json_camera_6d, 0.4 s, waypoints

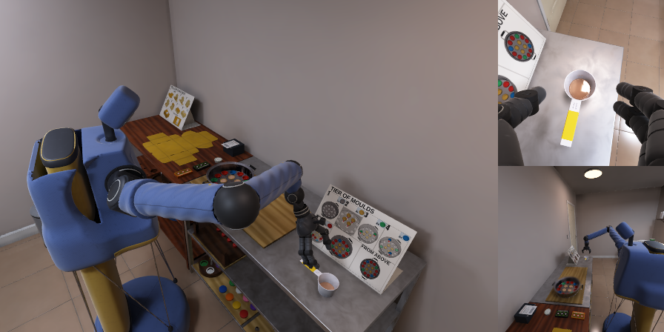R 284 349 1195, 41 90 12, -65 38 -65, 101, tips 0 -62 177, 15 60 178, -15 61 178. Base. Camera 1093, 2 -85 -52
{"arm": {"position": [0.284, 0.349, 1.195], "rotation": [0.636, -0.193, -0.747, -0.652, 0.384, -0.654], "gripper": 0.101, "thumb": [0.000, -0.062, 0.177], "index": [0.015, 0.060, 0.178], "middle": [-0.015, 0.061, 0.178]}, "base": [0.000, 0.000, 0.000]}

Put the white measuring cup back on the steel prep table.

{"done": true}
